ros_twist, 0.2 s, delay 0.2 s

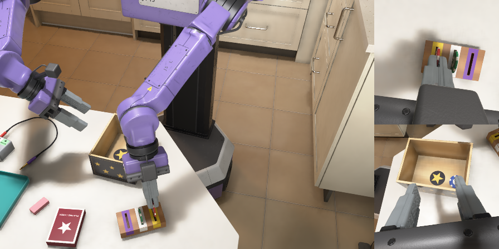R 602 -57 163, -24 66 -71, 94 35 0, 52. L 718 167 65, 33 24 -91, 57 -82 -1, 2. Camera 1180 387 828, -67 -20 -71, -30 95 2

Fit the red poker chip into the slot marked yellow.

right_twist: {linear: {x: 0.000, y: 0.000, z: 0.000}, angular: {x: 0.00, y: 0.00, z: 0.00}}
right_gripper: {position: 0.052}
left_twist: {linear: {x: -0.001, y: -0.002, z: -0.038}, angular: {x: 0.00, y: 0.00, z: 0.00}}
left_gripper: {position: 0.000}
